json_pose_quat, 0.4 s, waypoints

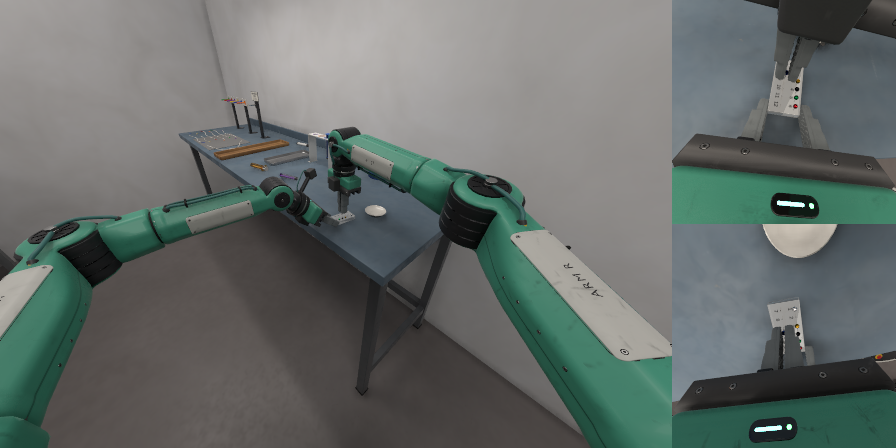R 769 12 899, 1 1 -100, -81 -59 -2, 4. L 737 49 876, 45 -62 -64, -81 -59 0, 39. Camera 145 5 1265, 82 4 -56, 5 -100 0
{"right": {"position": [0.769, 0.012, 0.899], "rotation": [0.009, -0.890, 0.455, -0.003], "gripper": 0.004}, "left": {"position": [0.737, 0.049, 0.876], "rotation": [0.193, 0.807, -0.412, 0.376], "gripper": 0.039}}

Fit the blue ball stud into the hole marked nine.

{"right": {"position": [0.769, 0.012, 0.894], "gripper": 0.000}, "left": {"gripper": 0.031}}
